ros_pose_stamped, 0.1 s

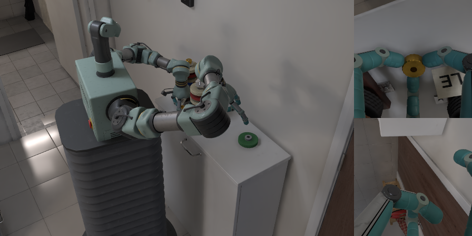R 433 -258 320, 41 -11 -91, 88 -22 42, 91, tips 0 27 98, 58 33 147, -58 33 147. L 416 225 3, 0 0 -100, -40 92 0, 28, tips 0 22 133, 19 -11 133, -19 -11 133. Base. Camera -183 -1300 1307, 27 72 -64, 93 -37 -2
right_pose: {position: {x: 0.4334, y: -0.2584, z: 0.3197}, orientation: {x: 0.771, y: 0.599, z: 0.131, w: 0.171}}
right_gripper: {position: 0.0914}
right_thumb: {thumb_x: 0.0000, thumb_y: 0.0272, thumb_z: 0.0982}
right_index: {index_x: 0.0582, index_y: 0.0334, index_z: 0.1468}
right_middle: {middle_x: -0.0579, middle_y: 0.0332, middle_z: 0.1466}
left_pose: {position: {x: 0.4157, y: 0.2250, z: 0.0026}, orientation: {x: 0.204, y: -0.979, z: 0.000, w: 0.001}}
left_gripper: {position: 0.0278}
left_thumb: {thumb_x: 0.0000, thumb_y: 0.0222, thumb_z: 0.1326}
left_index: {index_x: 0.0187, index_y: -0.0106, index_z: 0.1326}
left_middle: {middle_x: -0.0191, middle_y: -0.0109, middle_z: 0.1330}
base: {forward: 0.0000, left: 0.0000, turn_left: 0.000}

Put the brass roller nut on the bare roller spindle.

right_pose: {position: {x: 0.4332, y: -0.2584, z: 0.3198}, orientation: {x: 0.771, y: 0.599, z: 0.131, w: 0.171}}
right_thumb: {thumb_x: 0.0000, thumb_y: 0.0282, thumb_z: 0.1002}
right_index: {index_x: 0.0587, index_y: 0.0333, index_z: 0.1470}
right_middle: {middle_x: -0.0586, middle_y: 0.0337, middle_z: 0.1471}
left_gripper: {position: 0.0111}
left_thumb: {thumb_x: 0.0000, thumb_y: 0.0242, thumb_z: 0.1326}
left_index: {index_x: 0.0154, index_y: -0.0090, index_z: 0.1326}
left_middle: {middle_x: -0.0191, middle_y: -0.0109, middle_z: 0.1320}
